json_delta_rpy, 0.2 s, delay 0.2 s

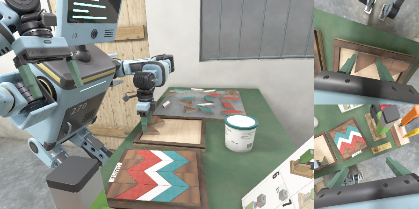R 399 -332 331, 33 -8 -94, -1 -100 8, 110. L 434 23 52, -3 -1 -100, -18 98 -1, 59. Base. Camera 814 -640 444, -41 84 -36, 91 41 -7

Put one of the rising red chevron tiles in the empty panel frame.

{"left": {"position": {"x": 8.4, "y": 19.4, "z": 7.9}, "rotation": {"roll": 0.2, "pitch": -0.5, "yaw": 7.4}, "grip": 0.47}}
